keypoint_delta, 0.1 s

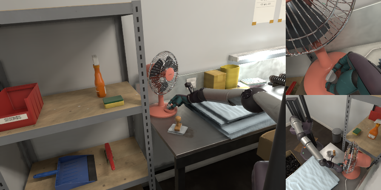R 126 531 1074, -81 58 -7, -11 -3 99, 15, tips 16 25 124, 15 65 125, 7 45 62, -10 43 56, -22 42 50. Camera 1382, -3 38 93, 100 8 0

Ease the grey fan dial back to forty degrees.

R500500500498500515501501486t500513497i501490497r500499500l500500500
